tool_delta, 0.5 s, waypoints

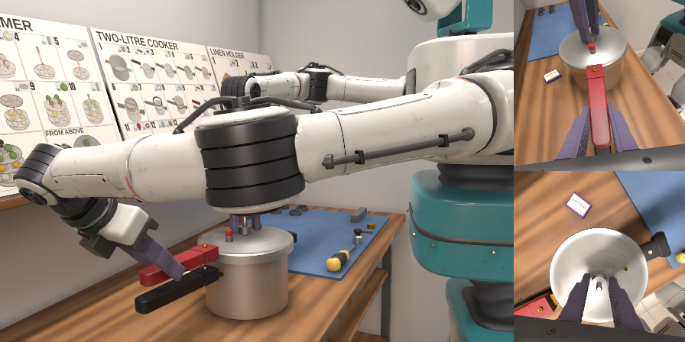R -29 250 859, 0 100 0, 94 0 34, 34. L -151 271 691, 41 71 57, 81 0 -59, 30. Base. Camera 412, 0 16 99, 100 3 0

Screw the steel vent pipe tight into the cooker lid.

R499500500500500364500 L500500499500500500470 B500500500
